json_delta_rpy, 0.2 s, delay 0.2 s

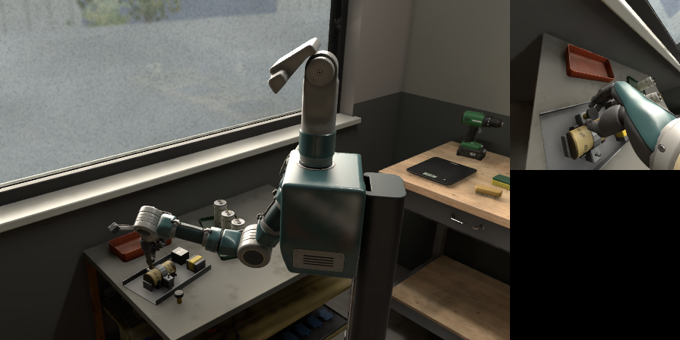R 574 -327 896, -1 -1 -100, 30 -95 1, 22, tips 15 28 124, 24 65 126, 6 65 126, -10 40 66, -21 39 59. Base. Camera 31 973 1800, 14 -91 -39, -99 -16 1

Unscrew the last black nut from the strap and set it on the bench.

{"arm": {"position": {"x": -0.1, "y": 0.4, "z": 0.1}, "rotation": {"roll": 0.1, "pitch": 0.3, "yaw": 23.8}, "grip": 0.05, "ring": {"ring_x": 0.0, "ring_y": -0.1, "ring_z": -2.6}, "little": {"little_x": 0.8, "little_y": 1.1, "little_z": -0.8}}}
